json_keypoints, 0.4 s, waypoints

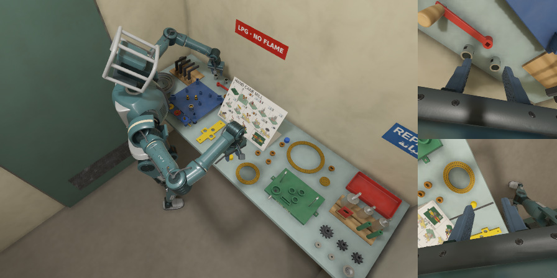R 415 -379 1173, 0 0 -100, -94 -33 0, 46. L 539 415 990, 15 24 -96, -86 51 0, 52. Base. Camera 201 -904 2153, 11 55 -83, 98 -22 -2
{"right": {"points": [414.4, -378.7, 1293.4, 446.2, -368.1, 1173.5, 383.6, -389.8, 1173.3]}, "left": {"points": [521.5, 386.2, 1105.2, 507.9, 433.4, 989.8, 570.0, 396.2, 990.0]}, "base": [0.0, 0.0, 0.000]}

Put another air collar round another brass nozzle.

{"right": {"points": [414.5, -378.6, 1293.4, 446.3, -368.1, 1173.5, 383.7, -389.8, 1173.3]}, "left": {"points": [535.2, 484.1, 1017.8, 521.1, 532.1, 902.9, 583.3, 494.9, 902.5]}, "base": [0.0, -0.1, 0.000]}
